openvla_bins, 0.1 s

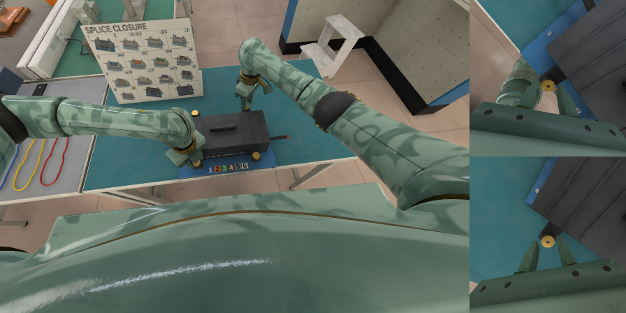R 51 -219 652, 0 40 92, -56 76 -33, 35. L -140 15 551, 0 40 92, 68 -67 30, 36. Base. Camera 614, 0 -40 -92

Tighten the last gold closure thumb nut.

128 130 132 129 127 128 81 128 129 131 128 128 128 84 128 128 128
